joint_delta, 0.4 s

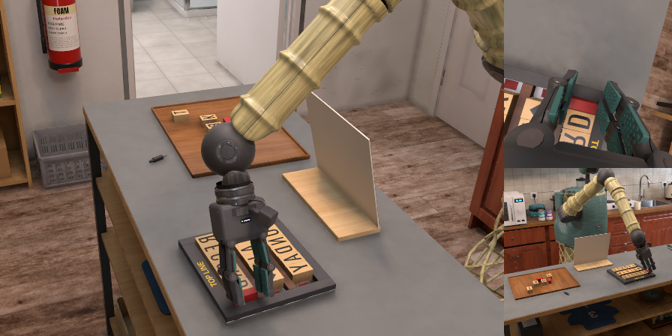R joints 130 -10 -6 86 49 -50 66, 861 -74 58, 5 42 -91, 99 -11 0, 41. Torso joints 585. Base. Camera 1303 589 752, -47 -72 -51, -85 53 4

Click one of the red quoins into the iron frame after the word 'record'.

R499500501500501501500515 B500500500
